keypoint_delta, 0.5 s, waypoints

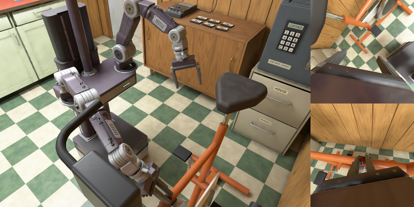R 43 810 367, 62 76 -19, -30 0 -95, 22. L 168 663 891, 26 95 -18, -95 29 12, 110. Camera 1507, -1 67 74, 100 1 0

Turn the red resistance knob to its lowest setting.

R485475516525499578480499425 L500500501496501501504498500
